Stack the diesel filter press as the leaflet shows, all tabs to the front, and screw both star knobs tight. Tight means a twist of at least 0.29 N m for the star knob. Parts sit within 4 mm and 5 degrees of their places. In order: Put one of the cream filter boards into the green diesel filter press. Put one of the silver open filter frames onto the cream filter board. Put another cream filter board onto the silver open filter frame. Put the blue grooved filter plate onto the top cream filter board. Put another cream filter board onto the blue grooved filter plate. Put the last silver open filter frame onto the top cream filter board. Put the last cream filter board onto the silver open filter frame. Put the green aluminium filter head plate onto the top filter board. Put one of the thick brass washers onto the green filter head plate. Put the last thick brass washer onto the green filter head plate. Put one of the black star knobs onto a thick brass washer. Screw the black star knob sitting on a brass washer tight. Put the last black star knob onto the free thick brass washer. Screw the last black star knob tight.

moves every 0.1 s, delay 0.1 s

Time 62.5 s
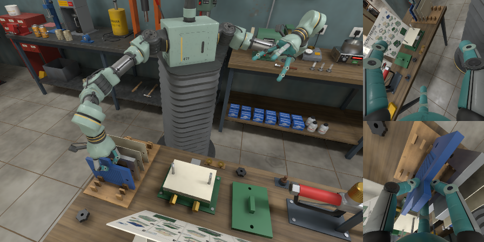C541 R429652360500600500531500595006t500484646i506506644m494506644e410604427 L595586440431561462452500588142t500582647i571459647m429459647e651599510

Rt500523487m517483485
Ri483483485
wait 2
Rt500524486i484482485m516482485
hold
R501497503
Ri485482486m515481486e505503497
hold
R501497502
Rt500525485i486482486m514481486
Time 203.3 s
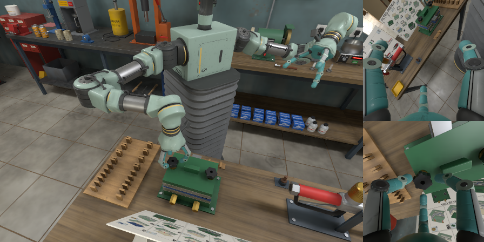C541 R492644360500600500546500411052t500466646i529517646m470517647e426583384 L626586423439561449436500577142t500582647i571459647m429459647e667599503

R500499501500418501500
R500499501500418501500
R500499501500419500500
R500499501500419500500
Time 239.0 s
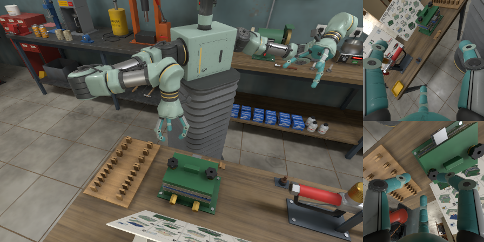C541 R491626376500599485521486403059t500462647i533519646m468519646e421578388 L626586423439561449436500577142t500582647i571459647m429459647e667599503

hold
hold
hold
hold
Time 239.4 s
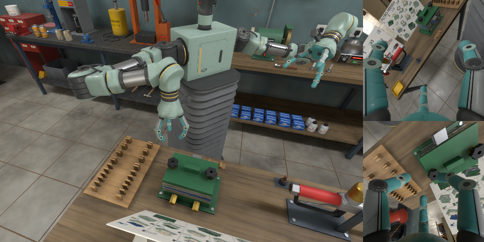C541 R491626376500599485521486403059t500462647i533519646m468519646e421578388 L626586423439561449436500577142t500582647i571459647m429459647e667599503

hold
hold
hold
hold
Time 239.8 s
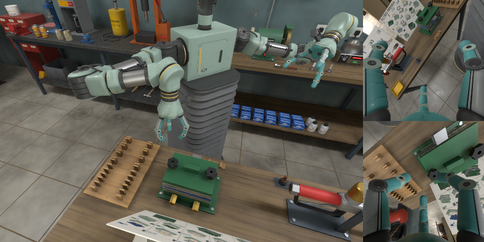C541 R491626376500599485521486403059t500462647i533519646m468519646e421578388 L626586423439561449436500577142t500582647i571459647m429459647e667599503

done
